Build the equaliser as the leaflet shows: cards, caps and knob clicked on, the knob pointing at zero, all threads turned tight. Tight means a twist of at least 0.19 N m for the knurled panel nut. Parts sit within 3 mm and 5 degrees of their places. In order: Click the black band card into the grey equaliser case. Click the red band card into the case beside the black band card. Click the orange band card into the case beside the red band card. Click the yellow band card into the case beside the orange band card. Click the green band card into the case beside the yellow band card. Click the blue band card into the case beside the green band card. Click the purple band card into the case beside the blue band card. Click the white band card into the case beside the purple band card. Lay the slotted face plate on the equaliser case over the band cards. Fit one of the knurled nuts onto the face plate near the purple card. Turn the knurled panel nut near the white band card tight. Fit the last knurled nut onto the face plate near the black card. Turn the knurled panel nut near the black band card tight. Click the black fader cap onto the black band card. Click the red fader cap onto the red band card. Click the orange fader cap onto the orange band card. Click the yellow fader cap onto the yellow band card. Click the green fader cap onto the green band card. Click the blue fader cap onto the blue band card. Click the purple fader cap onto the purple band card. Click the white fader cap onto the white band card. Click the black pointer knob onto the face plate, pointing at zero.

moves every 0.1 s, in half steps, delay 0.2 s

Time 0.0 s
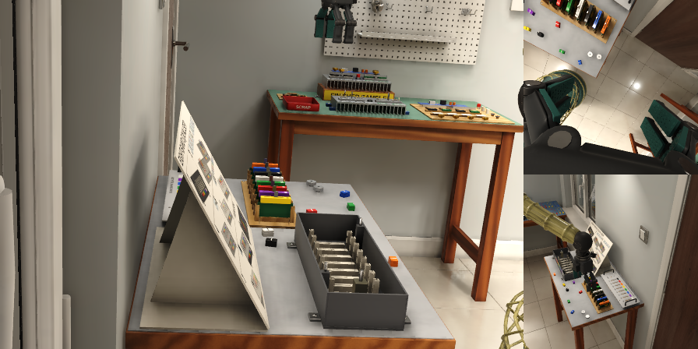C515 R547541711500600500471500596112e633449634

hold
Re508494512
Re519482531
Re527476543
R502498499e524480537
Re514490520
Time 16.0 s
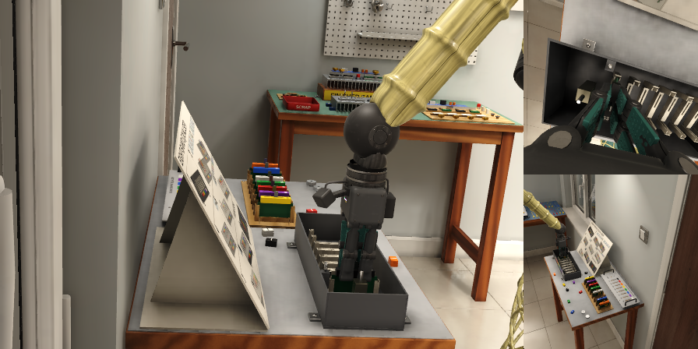C515 R545616524500600500492500600011e621466545

hold
hold
hold
hold
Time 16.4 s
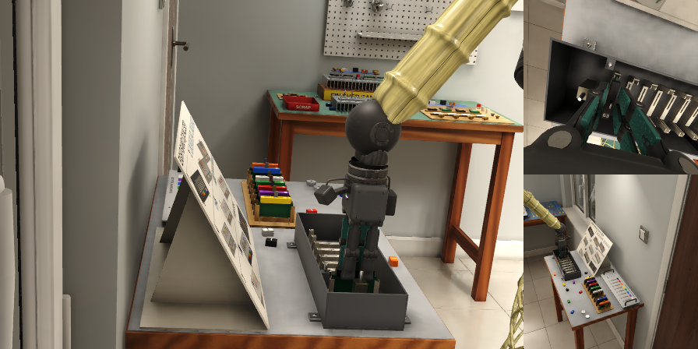C515 R546615524499600500492500600020e621466545

R501474502
R499448503
R497432512
R494436529500502500505
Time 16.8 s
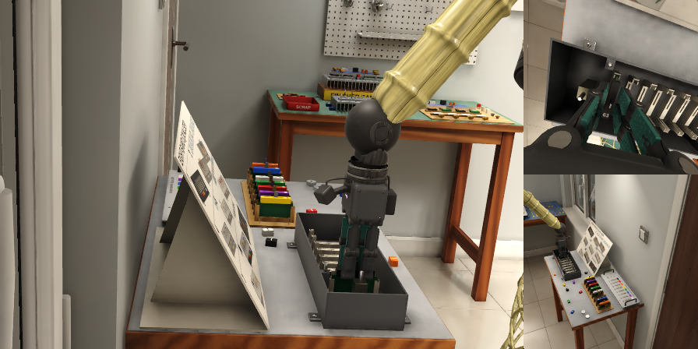C515 R546613524500600500492500600020e622465545

R482460561e495466531
R473486592
R468500610
R467502617
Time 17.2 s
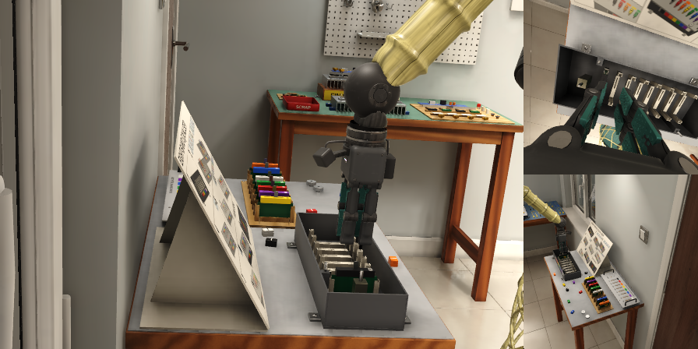C515 R544601532499600500493500600025e625456551

R466502620502500499500
R466502620e442482556
R466502620e441484559
R467502617e441484563
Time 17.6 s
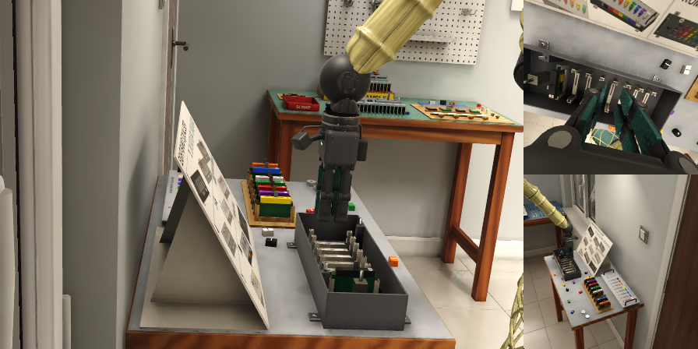C515 R536601557500600500493500600025e611450564

R467502617e441486567
R466504620e443490571
R466502620e445494572
R465502618e447496571
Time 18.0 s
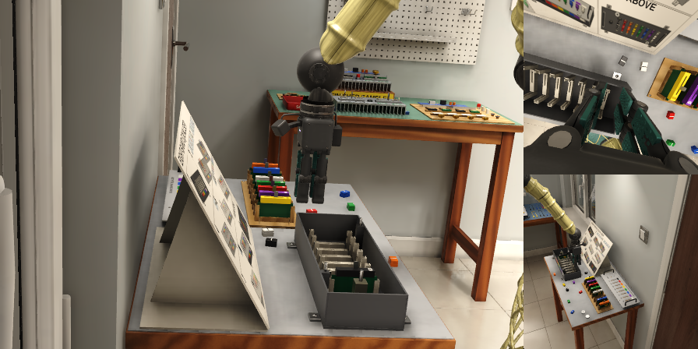C515 R528601584500600500493500600025e597446579

R465502618e450498572
R465502618e453500573
R468502610e457502569
R472502595e464504559
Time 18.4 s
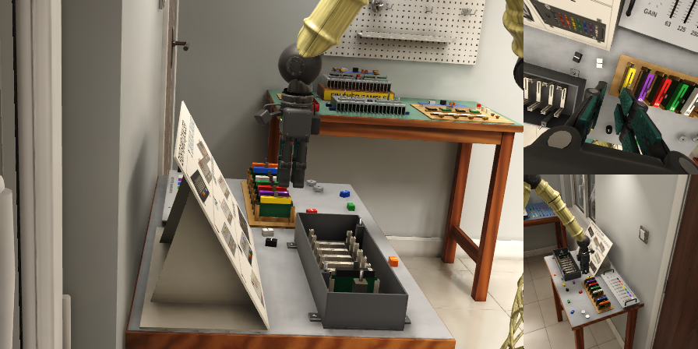C515 R520602610500600500493500600025e585444597

R482510566e472510540
R491516537e477514522
R495512513
hold
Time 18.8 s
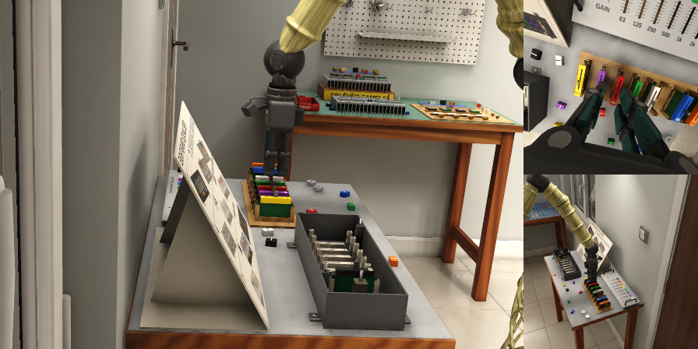C515 R514604631500600500493500600025e577445611

hold
hold
hold
hold
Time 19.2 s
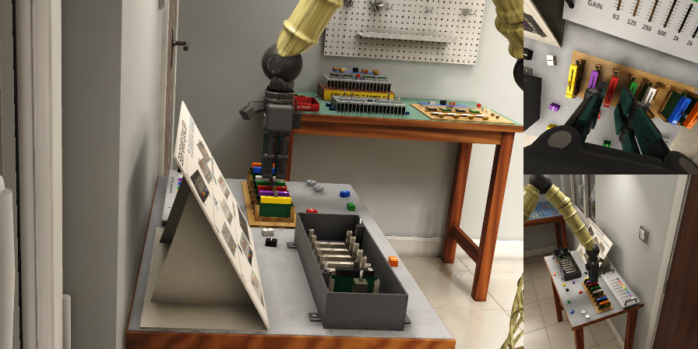C515 R513605633500600500493500600025e575447612

R501498497
hold
hold
hold
R500522500
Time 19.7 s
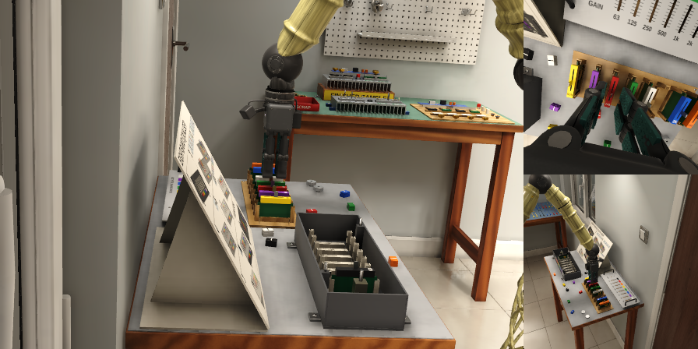C515 R513605632500600500493500600025e575447611

R501544502
R501550502
R500540500
R502520499
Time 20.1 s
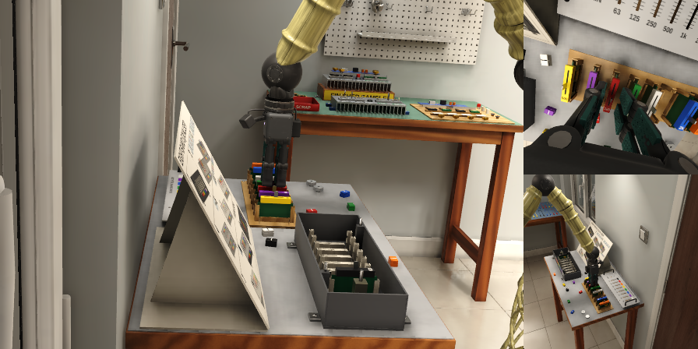C515 R513611633500600500493500600025e572449612

hold
R502498499
R502500499500498500475
hold
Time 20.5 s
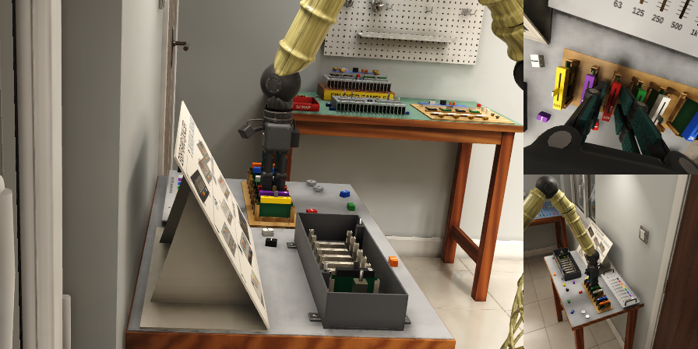C515 R513615633500600500493500600025e568453614

hold
hold
hold
hold
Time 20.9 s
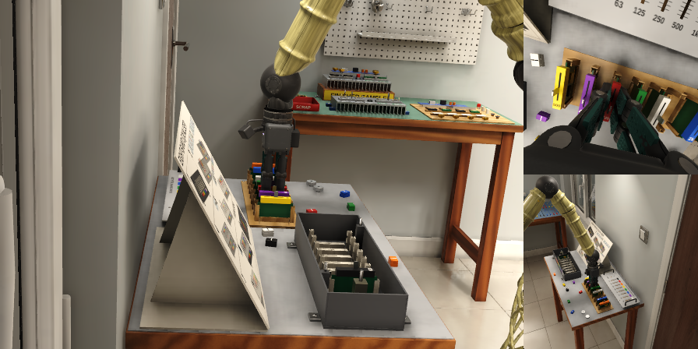C515 R513616633500600500492500600011e568453614

R500474500
R502446499
R503422496
R506412489e562454471
R513432463e557468456
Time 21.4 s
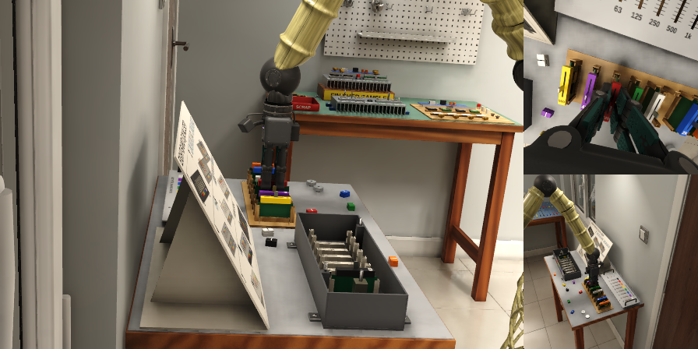C515 R513610632500600500492500600011e572449613

R520464435e548482447
R527488408e545494435
R535498391e544500429
R538502383e545504426
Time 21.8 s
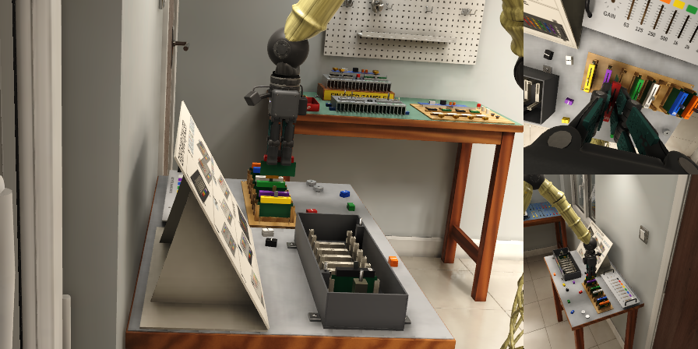C515 R516596624500600500492500600011e584442605

R538502383e546506430
R538502383e549508430
R536502384e550510432
R535502382e553514433
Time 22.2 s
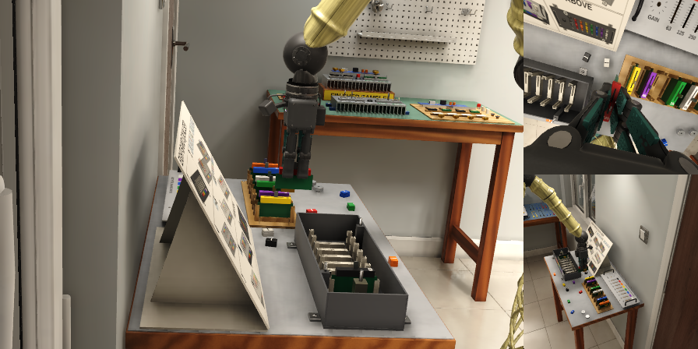C515 R524596599500600501492499600011e595443588

R537502381e555516434
R538502383e555518439
R537502381e556520440
R536502384e555522443
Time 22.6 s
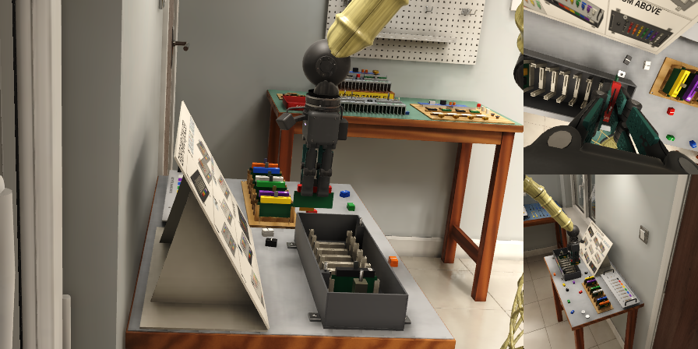C515 R532597574500600501492499600011e607446572

R536502384e554524446
R533502392e549524453
R526502406e541524461
R519510436e522520472
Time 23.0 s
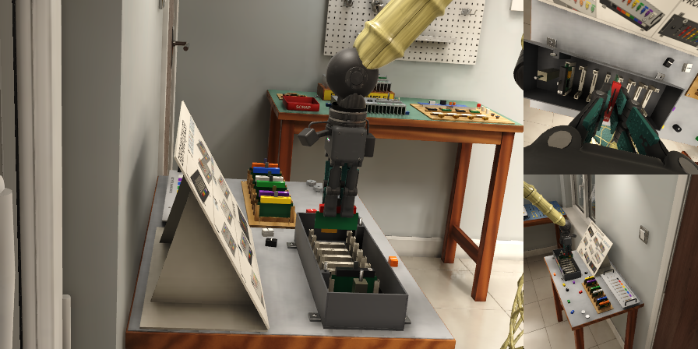C515 R540598547500600501492499600011e620451558

R511518466
R502512486
R501504497
hold
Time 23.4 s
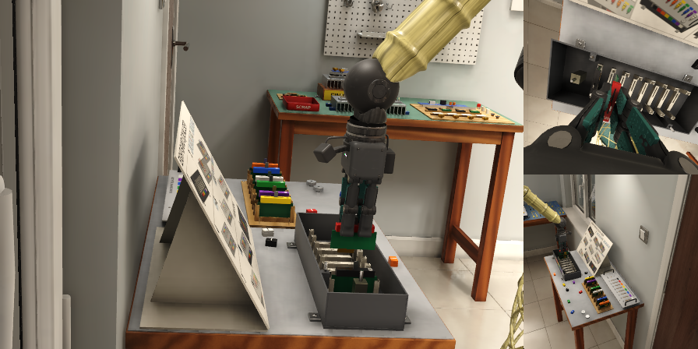C515 R545600532500600501492499600011e626456551

hold
hold
hold
hold
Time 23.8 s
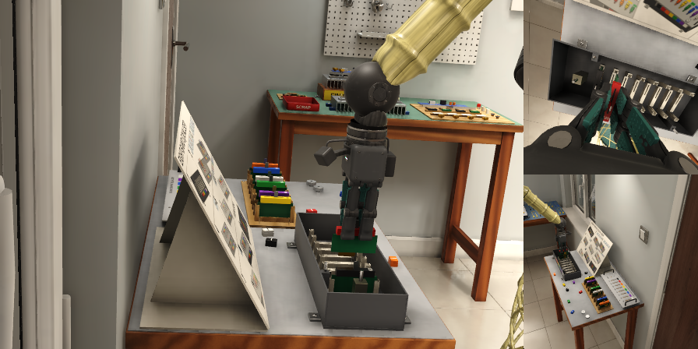C515 R545601532500600500492500600011e626456551

hold
R501498502
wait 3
R500522500
R498544501498502501500
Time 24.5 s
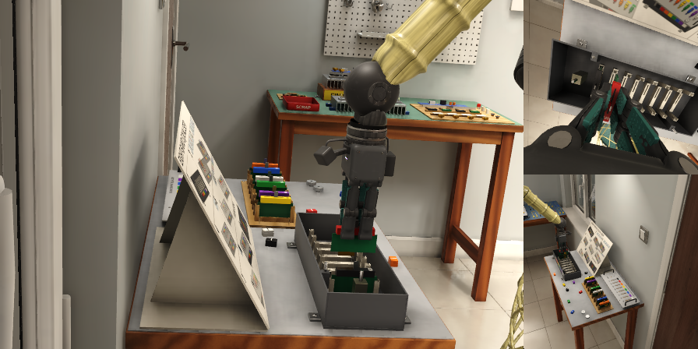C515 R545601532500600500492500600011e626456551

R498554501
R500548500500500500500
R502542499
R501538502e485524487
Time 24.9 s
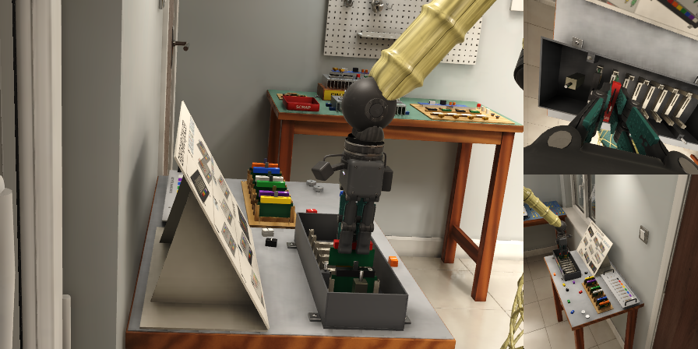C515 R545609532500600500493500600011e621460550

R501534502
R501528502
R503524501
hold
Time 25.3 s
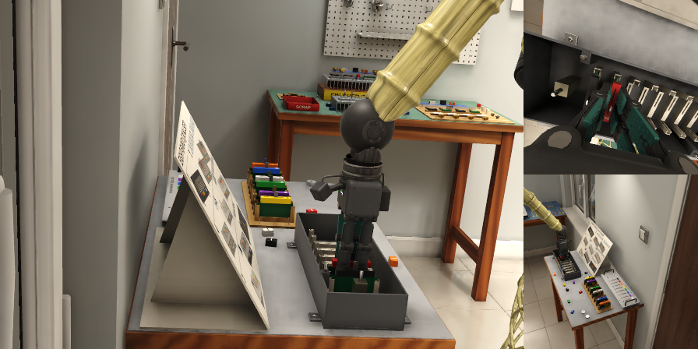C515 R545616532500600500492500600011e618464548

hold
R503516501
R503506501
R503500501
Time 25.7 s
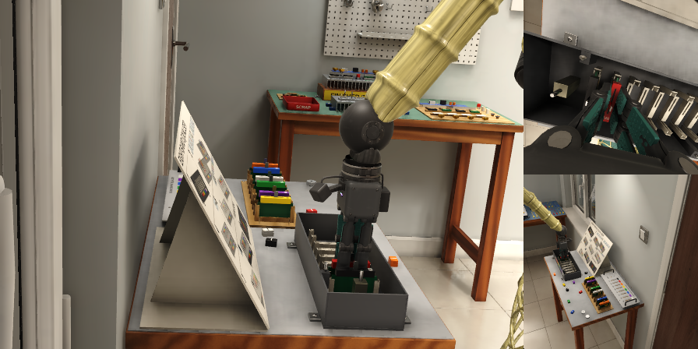C515 R545616532500600500492500600011e617464548

R503494501
R503492501
hold
hold
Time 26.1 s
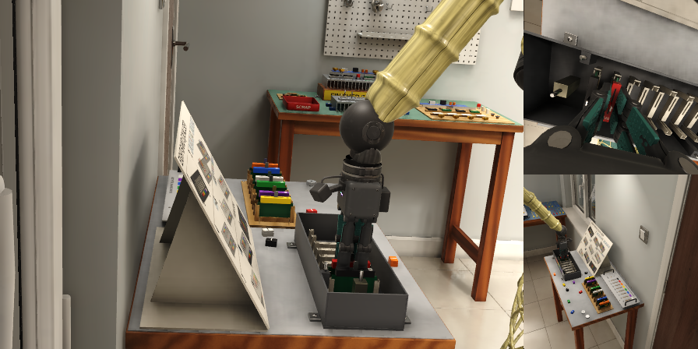C515 R545616532500600500492500600011e618464548

R503492501500500500510
R503492501500500500509
hold
hold
hold
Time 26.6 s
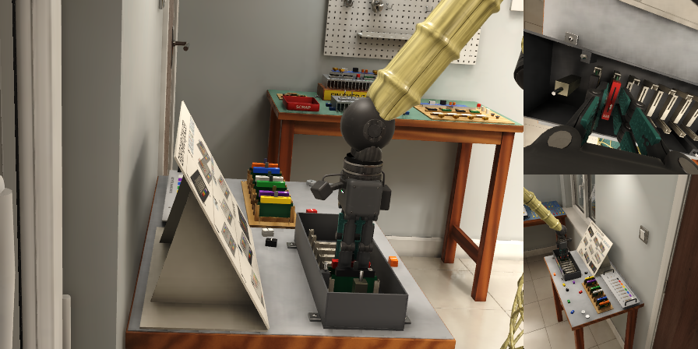C515 R545615532500600500492500600020e618463548

hold
hold
R501474502
R499450503
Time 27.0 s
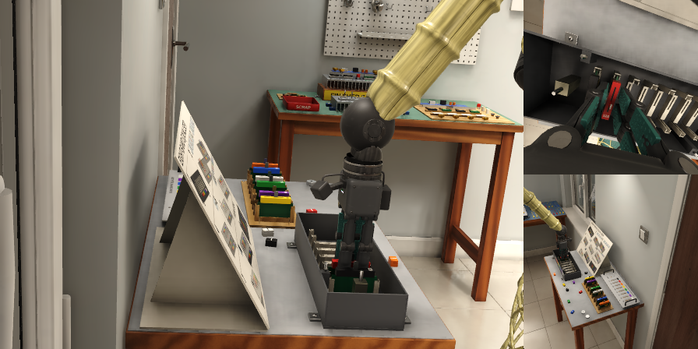C515 R545615532500600500492500600020e618463548

R498434514
R496436529500500500505e524462524
R488458559e499466531
R478484590e469470543
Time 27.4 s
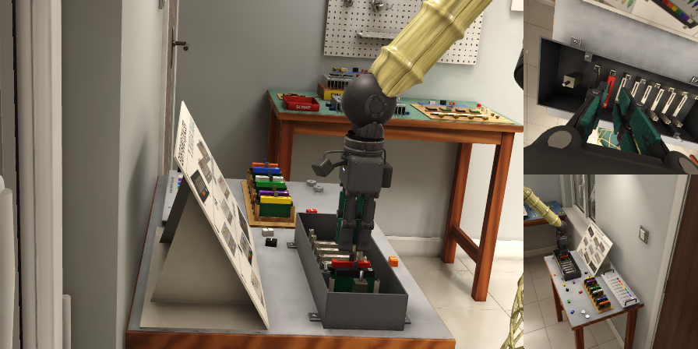C515 R545604535500600500492500600020e622458551

R472498610e450472552
R472502619
R475500620
R475502620
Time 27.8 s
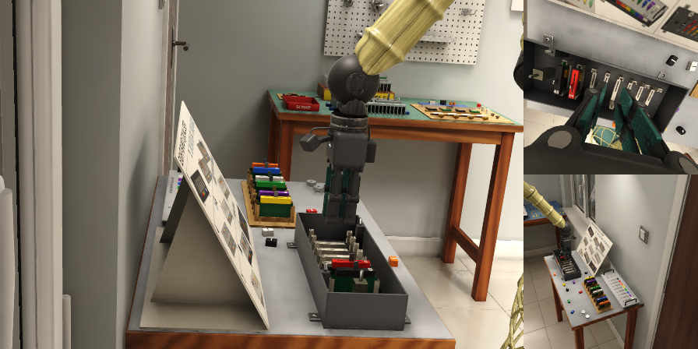C515 R539601555500600499493501600025e617451560

R472502619
R472502619
R472500619e447488567
R472500619e451492565
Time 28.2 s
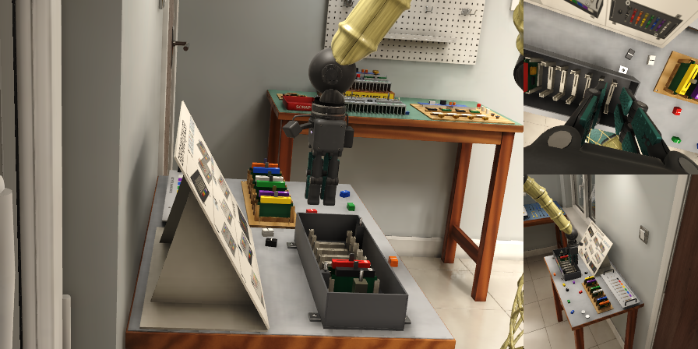C515 R533601582500600499493501600025e603445576

R472502619
R473502621
R472502619
R472500619
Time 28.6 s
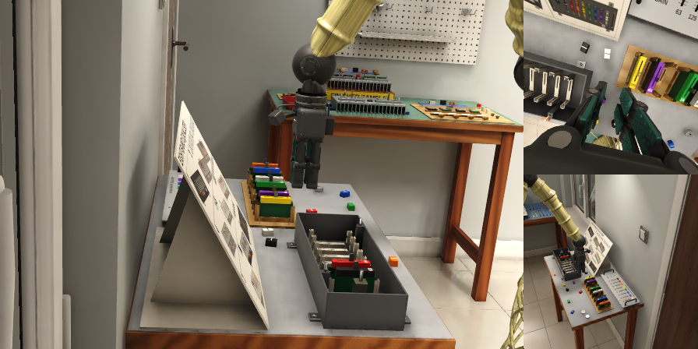C515 R527602608500600499493501600025e591442593

R472500619
R472502619
R472502619e463510568
R472500619e467512566
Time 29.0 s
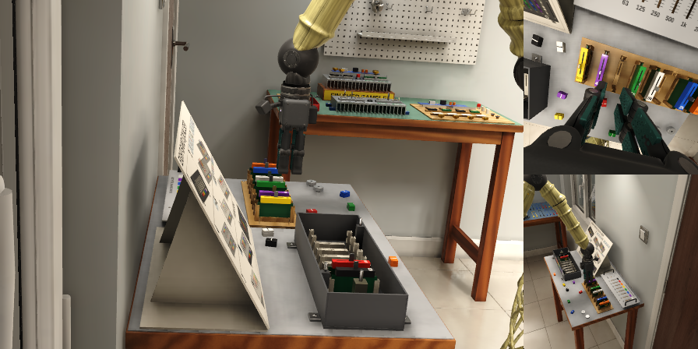C515 R521602635500600499493501600025e581441613

R471500617
R473502617
R474500609
R477502597
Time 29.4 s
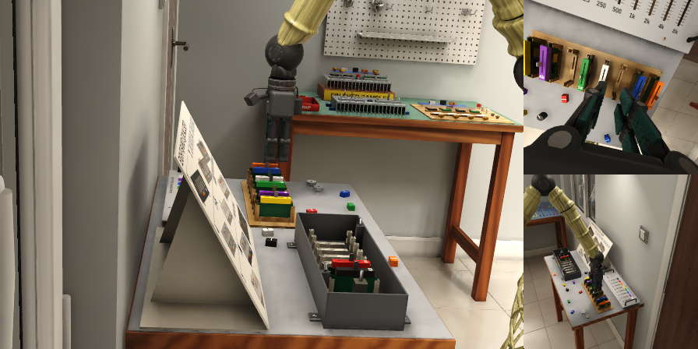C515 R514602661500600499493501600025e573444630

R484510565
R492516535
R497510512
hold
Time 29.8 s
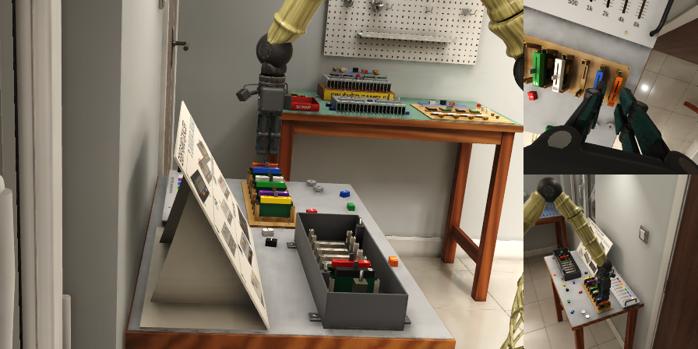C515 R510604679500600499493501600025e568447644

hold
hold
hold
hold
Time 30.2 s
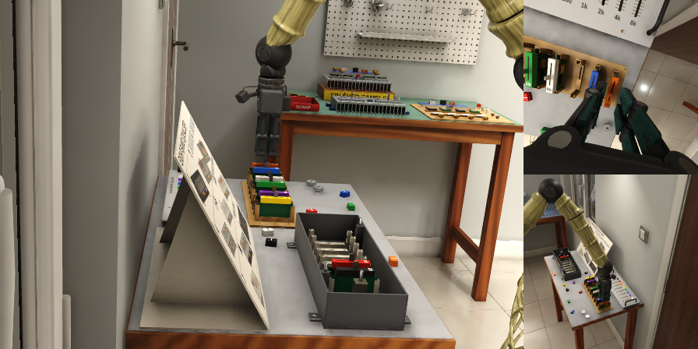C515 R510605680500600500493500600025e567448645

hold
hold
R501498497
hold
hold
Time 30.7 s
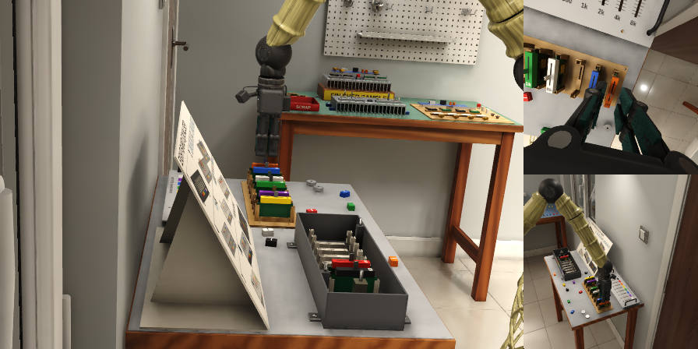C515 R509605680500600500493500600025e567448645

hold
R503520501
R503542501
R501548502
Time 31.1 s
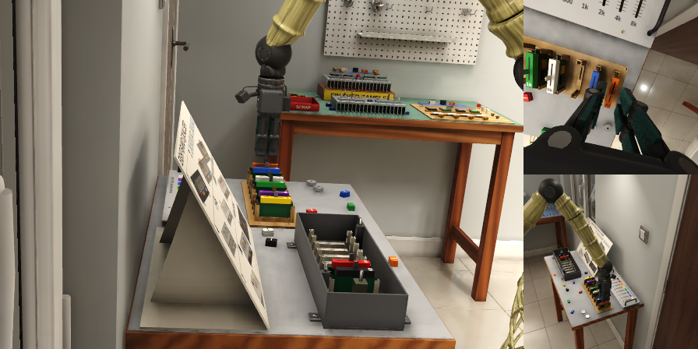C515 R509605680500600500493500600025e567448645

R500540500
R502520499
hold
hold
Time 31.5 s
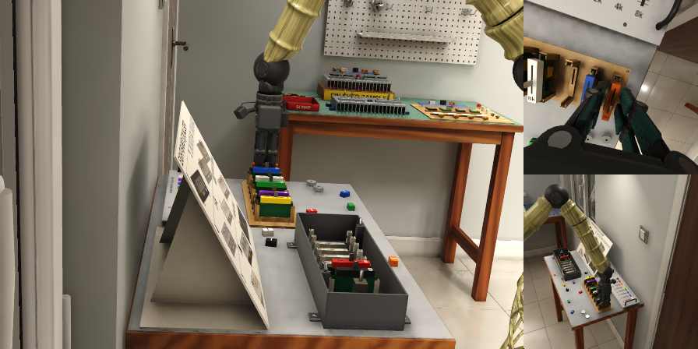C515 R509615680500600500493500600025e562454648

hold
hold
R502498499500500500475
hold
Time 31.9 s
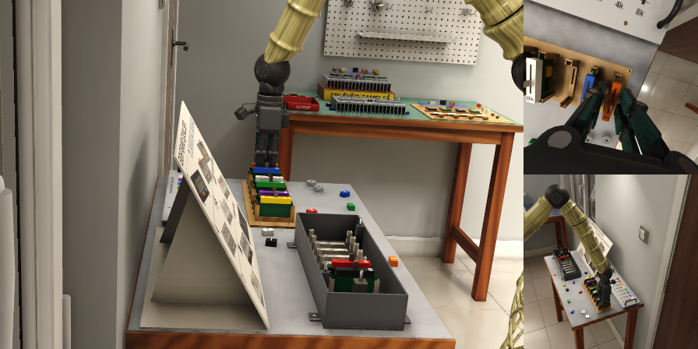C515 R510615680500600500493500600025e562453648

hold
hold
hold
hold
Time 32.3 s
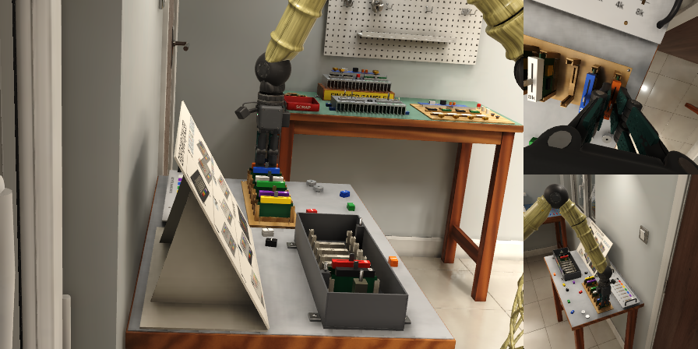C515 R510615680500600500493500600011e562454649

R500478500
R499450498
R501418497e541456461
R503402492e552448456
R510416469e548456456
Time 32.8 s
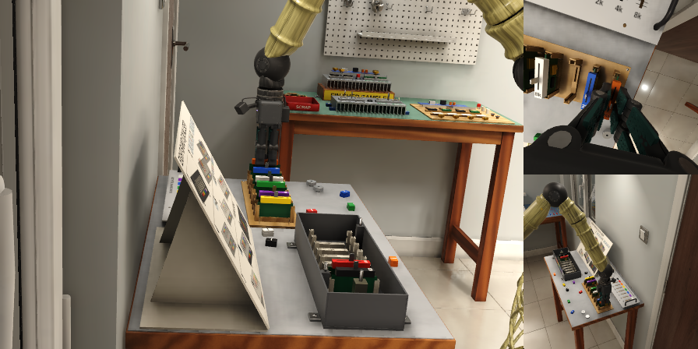C515 R510610680501600499493501600011e564451647

R517448443e534472451
R525476413502500499500e525484440
R526496391e521492433
R525508384e521496428
